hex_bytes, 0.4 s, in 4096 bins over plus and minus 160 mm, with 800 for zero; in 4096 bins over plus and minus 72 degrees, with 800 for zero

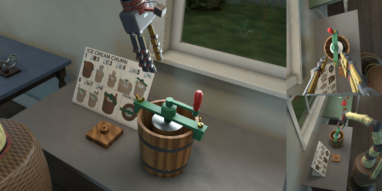R 38 352 709, 32 94 10, -53 26 -81, 48. Base. Camera 809, 1 56 83, 100 -2 0

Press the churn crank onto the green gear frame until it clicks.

done
